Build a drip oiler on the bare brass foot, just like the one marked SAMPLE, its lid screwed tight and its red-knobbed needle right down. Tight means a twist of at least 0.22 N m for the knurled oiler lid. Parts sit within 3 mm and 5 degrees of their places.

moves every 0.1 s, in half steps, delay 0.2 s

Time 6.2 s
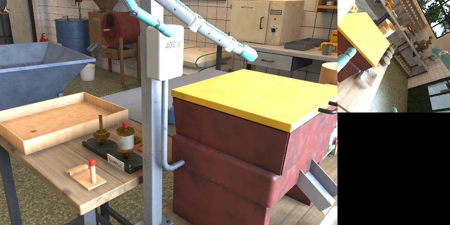C521 R516505362575534557566458437175t500404700i583548700m417548700e453553270

R496498502
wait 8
R497502500
R502528491495494509500t500506500i495497500m505497500
R507560482493488518500t500512500i490494500m510494500
R504592473490480525500t500512500i490494500m510494500
R497612472487478528500t500511500i491495500m509495500
R485618475487478525500t500511500i490495500m510495500
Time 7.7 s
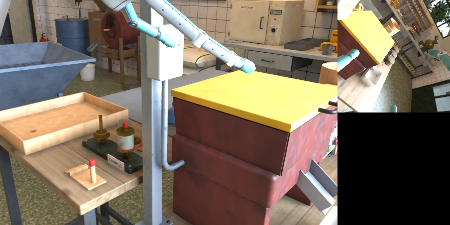C521 R517515360569541560573462443156t500415700i573542700m427542700e448557271

R477612481488480524500t500511500i490495500m509495500
R475592487490484518500t500511500i491495500m509495500
R479568491493488515500t500511500i491494500m509494500
R487540497t500511500i491494500m509494500
R493518499t500510500i490494500m510494500
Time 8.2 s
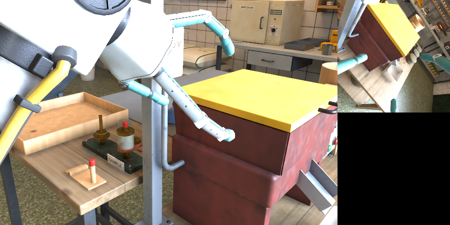C521 R513538356552556564585471456122t500433700i559534700m441534700e433565270

Rt500504500i495497500m505497500
Rt500516499i480489499m520489499
Rt500501500i498499500m502499500
Rt500498500
hold
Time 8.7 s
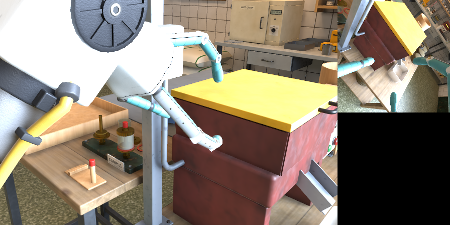C521 R512540356550557565586472457082t500451699i540523699m459523699e431565270

hold
R495494503
hold
hold
hold
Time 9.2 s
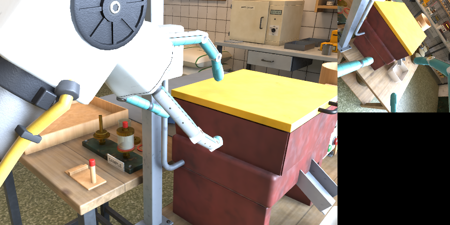C521 R512540356550557565586472458099t500444700i548528700m452528700e432565270

hold
B500502501
B499509502
B497519504
B496529506
B495539509
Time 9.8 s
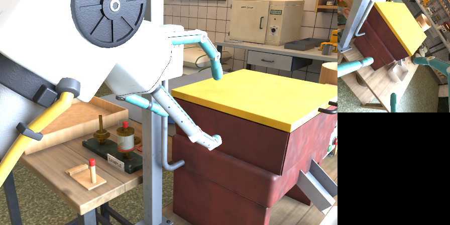C521 R511540357550557565586473458099t500444700i548528700m452528700e430565273

B494547511
B493553512
B492558513
B491562514
B491564515
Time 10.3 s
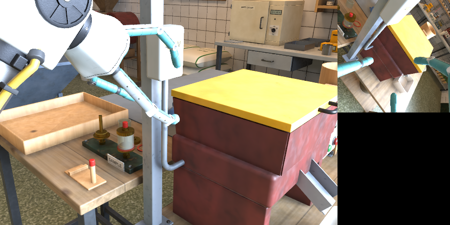C521 R492540381548557567588472461099t500444700i548528700m452528700e415565295

B491566515
B491566515
B491564515
B491561514
B492556513
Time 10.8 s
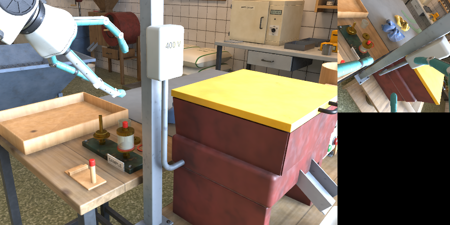C521 R465540414544557569590472466099t500444700i548528700m452528700e393565323

B493550512
B494543510
B495535508
B497526506
B498516504
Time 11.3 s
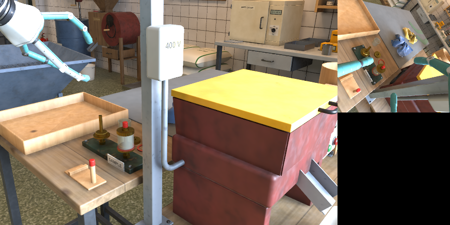C521 R443540438541557571591472470099t500444700i548528700m452528700e375565342

hold
hold
hold
hold
hold
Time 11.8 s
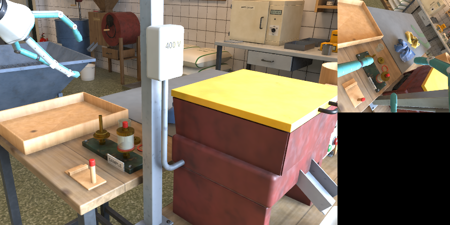C521 R439540442540557572592472471099t500444700i548528700m452528700e373565345

hold
hold
hold
hold
hold
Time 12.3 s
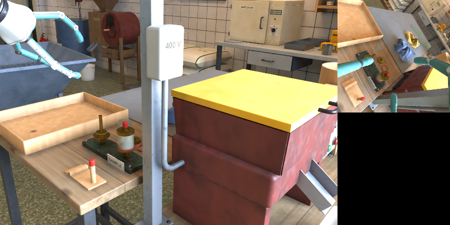C521 R439540442540557572592472471099t500444700i548528700m452528700e373565345

R510520519492500501500t500503500i498499500m502499500
R524544540482500503500t500508500i493496500m507496500
R542568560475502505500t500512500i490494500m510494500
R550580572469502506500t500512496i490494496m510494497
R556588574467500509500t500512484i490494484m510494485e597442517
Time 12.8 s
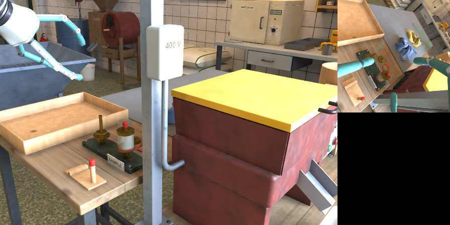C521 R441545446539562568592472473089t500449700i544525700m456525700e379561345

R557590572465500508500t500512473i490494474m510494475e603438532
R560592572464500509500t500511474i490495474m510495473e601444547
R562590569464500509500t500511485i491495484m509495483e595454564
R566590567466500511500t500510495i492495494m509495493e584474587
R568590566466500511500t500510499i492495498m508495498e570496604
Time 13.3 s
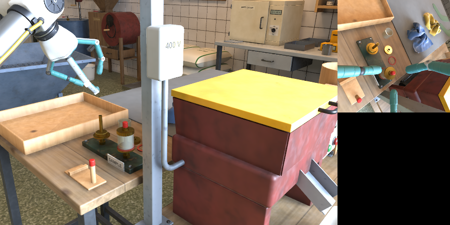C521 R454565460534579550594472480045t500471670i525515671m475515671e402549353

R568590566466500511500t500505500i495497500m505497500e559510618
R569588564466500511500t500505500i496498500m504497500e548514627
R572588564466498511500t500503499i497498499m503498499e542510632
R573588562466498511500t500509495i490494494m510494494e535502637
R576590559467498512500t500502499i497499499m503499499e530494641
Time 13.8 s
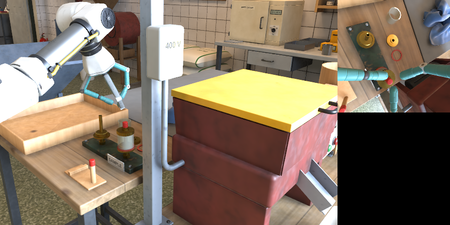C521 R469586473526592528596477487022t500483668i516509668m485509668e415550379

R575590556467498512500t500498502i501501502m499501502e524484644
R572592551470498512500e521474641
R564588545474498510500e522458631
R547576531481500505500e515460602
R529558516487500503500
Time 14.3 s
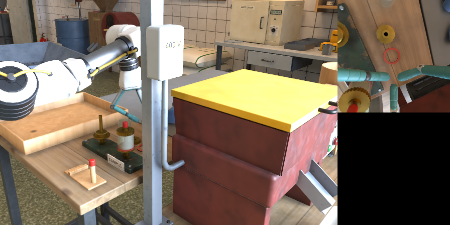C521 R484607484516599505599485494018t500484668i513508667m487508667e421545410

R512534504
R503516500
hold
hold
hold
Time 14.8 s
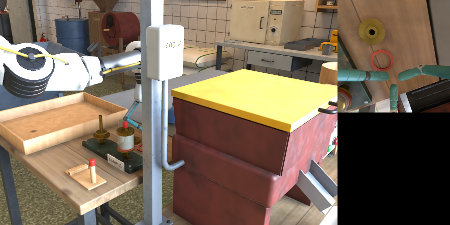C521 R490617487513599498599487495018t500484668i513508667m487508667e421542419

hold
R496532502e498500509
R496564505501500498500e495504516
R495578503
R496566502
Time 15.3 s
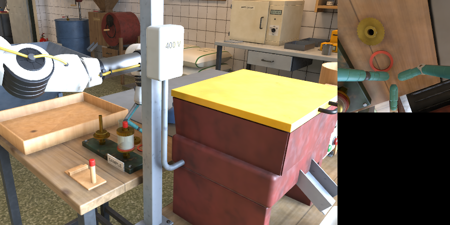C521 R490622487514599498599486495018t500484668i513508667m487508667e421542420

R494540501
hold
Rt500502501i498498500m502499500
R498504499t500503501i496497500m504497500
Rt500503502
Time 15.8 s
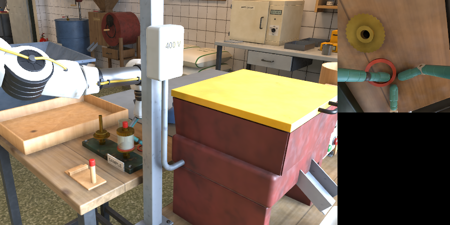C521 R489630487514599499599486495016t500486666i513508667m487508667e420544422

Rt500503502i496498500m504498500
Rt500502502i496498500m504498500
Rt500498502i496498500m504498500
Rt500499501i499499499m501499499
Rt500503499i496497497m504497497
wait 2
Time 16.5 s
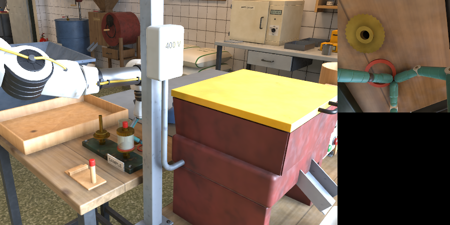C521 R489631488514599499599486495004t500491666i507504667m493504667e420544422

hold
R497492497
R497484497
R498474499
R496462499
R490444502501504498500t500504498i497496498m503496497
R481424505504510495500t500506497i496496497m504496497
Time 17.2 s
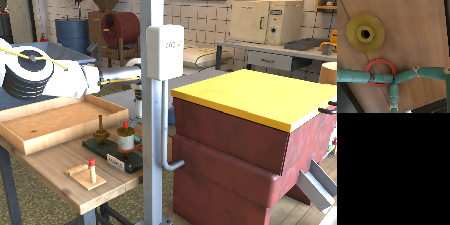C521 R490629487514599498599486495002t500492666i506504667m494504667e421543420

R461406510510522490500i496495497m505495497
R440394510517536485500t500507496i495495497e500516433
R417394510525548482500t500508495m506494496e491528420
R402400506532558480500t500509495i494494496m507494496e484532415
R391410494539562480500e476536406
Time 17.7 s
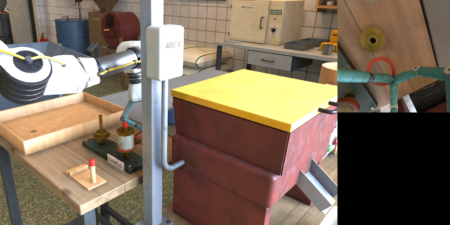C521 R484611489521598503596480480002t500491667i505504666m494504667e421545408

R385422483545564483500t500510493i493493495m508493494e470538401
R382440468550562484500e459540392
R383460456551558485500t500512492i492492494m509492493e452538385
R400480452543546489500e450532394
R420494458535534492500t500513492i490491494m510491493
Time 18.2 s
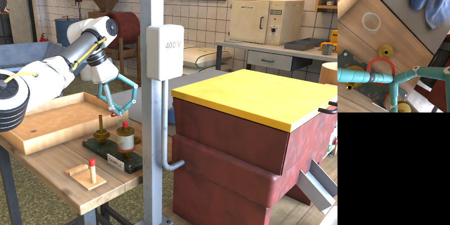C521 R462594487539590519573482434002t500491666i505504666m494504666e414553386

R452500474t500513491i490490493m511490492
hold
R493498496503504500500t500515490i489489492m512489491
R496498502
R496498502500500500500t500516489i488488491m513488490
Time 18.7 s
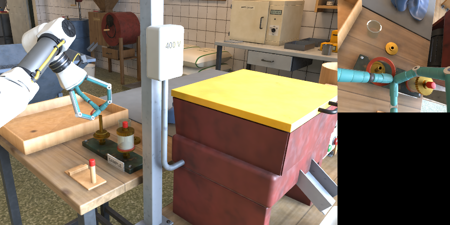C521 R451593481548583527558493419002t500491666i505504666m494504666e408556375

hold
R499498502503496503500t500517487i486487490m515487489
R500498503511490509500
R502498501516484515500t500519486i485487489m516487488
R503496503520482516500
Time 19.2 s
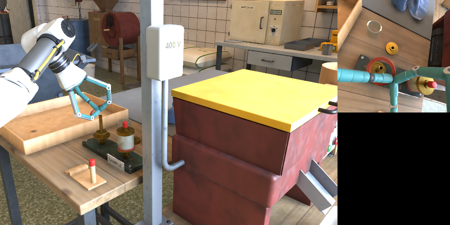C521 R450593481547584529559495419002t500491666i505503666m494503666e408556374

R503500503519484515500i484486488m517486487
R502506504514488511500t500520485
R502514501
R497522500
R497534500
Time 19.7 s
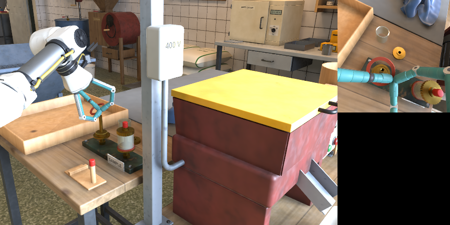C521 R451594483534584543567510426002t500491666i505503666m494503666e406554367

R494550501503500500500e479518491
R497560500e475522493
R497564500e475522493
R498556499e481516495
R497546500t500521484i484485488m517485487e486514499
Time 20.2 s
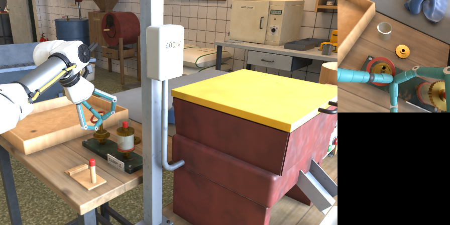C521 R451604483533583544567512427002t500491666i505503666m494503666e403557365

R499532502
R502520504
R503510505
hold
Ri485485489
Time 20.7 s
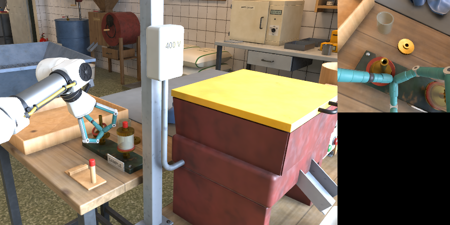C521 R451612483533583544567512427002t500491666i505503666m494503666e401560366

hold
hold
R497496500498500499500t500511492i492492495m509492494
Rt500501500i499500500m501500500
Rt500499500i501500500m499500500
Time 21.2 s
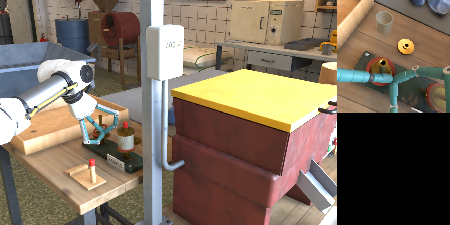C521 R452613484534583544567512427002t500491666i505503666m494503666e401560366

R496496499t500498500i501501500m499501500
R493490496t500497500i502501500m498501500
R489480494t500495500i506504500m495503500
R485458490t500497501m495503500
R483436489
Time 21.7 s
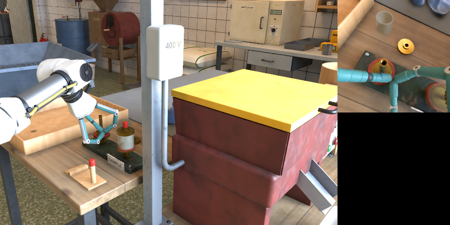C521 R451612483534583544567511427008t500487666i508505667m492505667e401559366

R482412488i502501501m498501501
R479398488e521466486
R479396488
R480406489
R488436493
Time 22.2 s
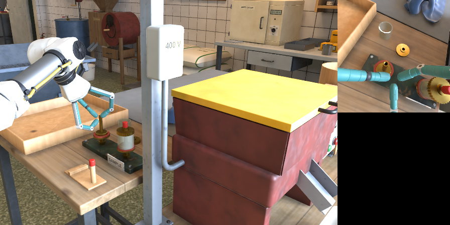C521 R448594481534583544567511427016t500486667i512507668m488507668e405553363

R493466496
R496488499
hold
hold
hold
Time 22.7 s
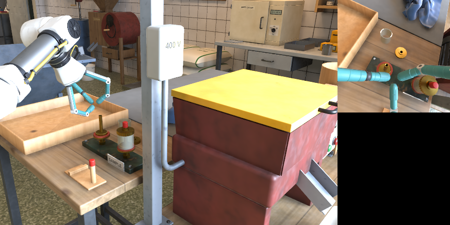C521 R447587479534583544567511427016t500486667i512507668m488507668e407550363

Rt500496505i503501504m497502504
Rt500479520i517509519m483510519
Rt500450531i542524531m458525531
Rt500433525i553531526m447531526
Rt500446510i544526511m455526511
Rt500473500i526515500m473515500
Rt500490498i514508498m486508498
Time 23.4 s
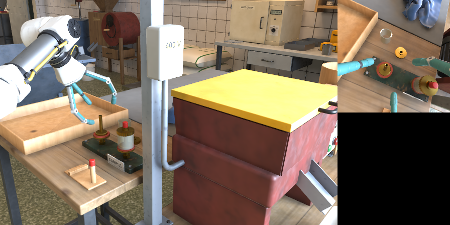C521 R447587479534583544567511427137t500421701i563536701m437537701e407550363

hold
Rt500498500
R497500516506506508500t500506500i493496500m506496500
R499508543516516518500t500513500i489494500m511494500
R504516571527528530500t500512500i489494500m510494500
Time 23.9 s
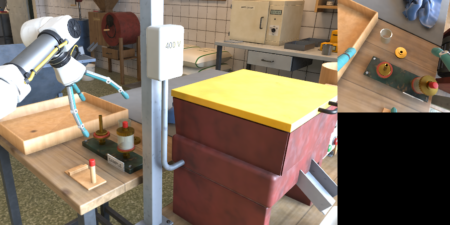C521 R447587480534583544567512427175t500404699i583548699m417548699e407551364

R512524593534538541500t500511500i490494500m510494500e474572577
R523526604537544546500t500512500i489494500m510494500e471574592
R534526607538544549500t500512500i490494500m510494500e470568600
R541526608538544549500t500512500i490494500m510494500
R543526605535542549500t500512500i489494500m510494500
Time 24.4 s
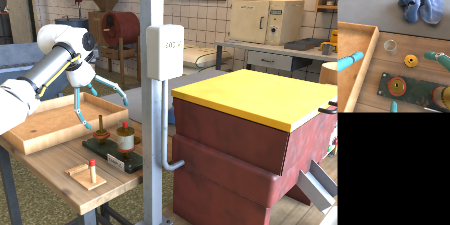C521 R449591497524580555541543420136t500425700i564537699m435537700e403564381

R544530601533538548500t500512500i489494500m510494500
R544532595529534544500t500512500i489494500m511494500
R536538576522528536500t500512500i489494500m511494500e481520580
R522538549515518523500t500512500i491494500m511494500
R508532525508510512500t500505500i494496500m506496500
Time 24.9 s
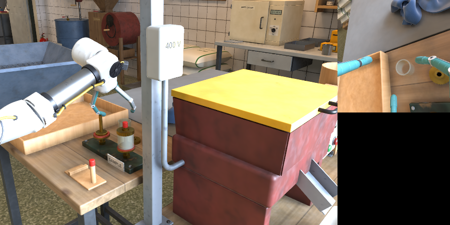C521 R458597519513573568498568427097t500445700i547527699m452528699e399571402

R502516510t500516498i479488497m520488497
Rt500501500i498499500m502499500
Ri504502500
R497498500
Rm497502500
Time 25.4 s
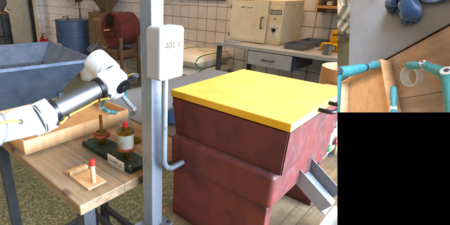C521 R461602525511570571488571431065t500458699i532519699m467519699e397573405

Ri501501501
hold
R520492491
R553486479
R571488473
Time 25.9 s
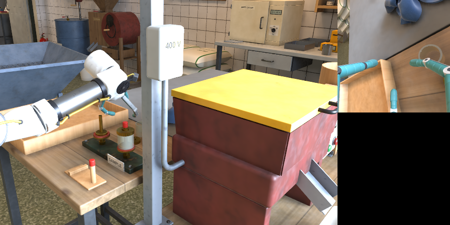C521 R461602525511570571489571431078t500454700i539523700m461522699e397572405

R564500475500502500500
R540504483
hold
hold
R498498499
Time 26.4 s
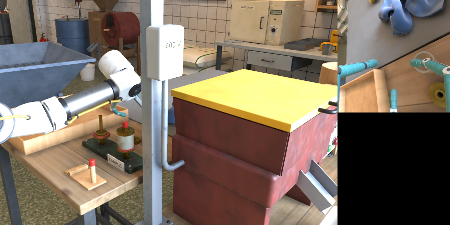C521 R473602520511570571488572431078t500454700i539523700m461522699e402568406

hold
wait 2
R503496497501512498500
R509494495500524497500e485514496
R515494491503534497500
R519492490504542495500
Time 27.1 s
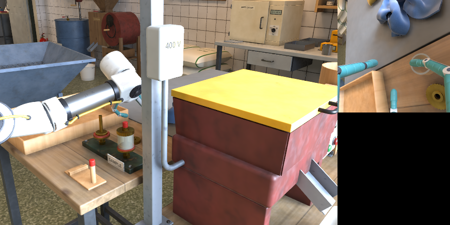C521 R474602520515570570486572432078t500454700i539523700m461522699e401569405

R522492489507544495500
R522490489508546494500
R522490489511544493500
R520492491514540493500
R516500493512532495500
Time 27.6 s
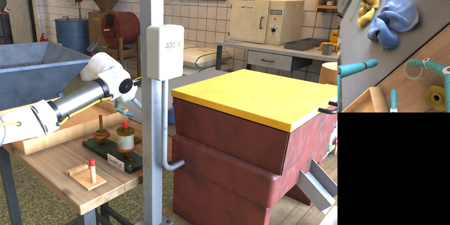C521 R480601517537567565468575441078t500454700i539523700m461522699e395574404

R511510493509522495500
hold
R498504499501506498500
hold
R497498500
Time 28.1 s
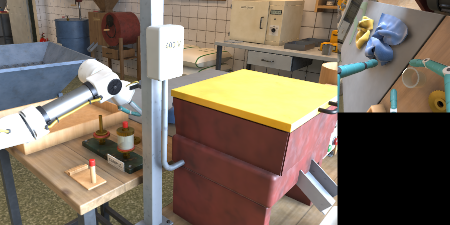C521 R485602515551561561461579453078t500454700i539523700m461522699e390578404

hold
hold
R498524499
R498550499e486508501
R496562499
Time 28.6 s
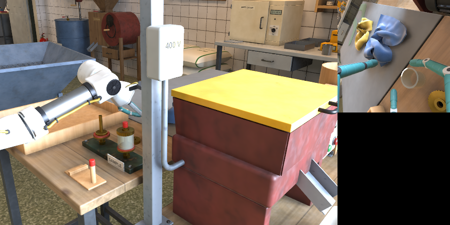C521 R485603515552561560461579454078t500454700i539523700m461522699e390578405

R497552500
R496532499
hold
hold
Rt500503500i497498500m502499500
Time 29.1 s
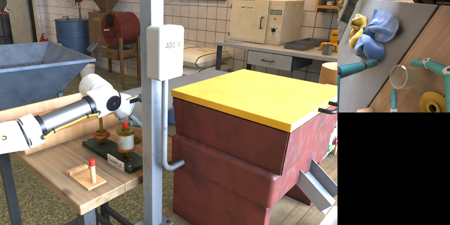C521 R485613515551561561461579454078t500454700i539523700m461522699e387580405

R497498500t500508500i493496500m507496500
Rt500512500i490494500m510494500
Rt500504499i494497499m506497499
Rt500501500i499499500m501500500
Rt500501500i499499499m500500501
